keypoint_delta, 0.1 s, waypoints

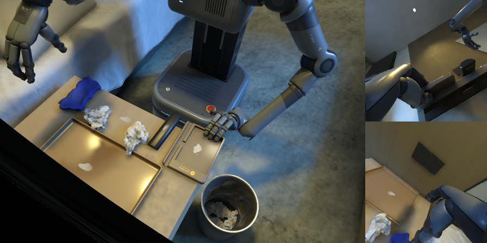R -321 458 475, 0 100 0, -49 0 -87, 96, tips 17 -13 122, 29 106 124, 6 107 125, -18 107 121. L 119 690 412, -62 1 -79, 0 100 1, 2, tips 17 -36 124, 24 -55 125, 6 -55 124, -13 -57 121. Camera 696, 4 83 56, 100 -5 0

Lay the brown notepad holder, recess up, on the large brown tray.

R500500500 L498461499500498500499507500t502481493i499510495m500505498r500502499
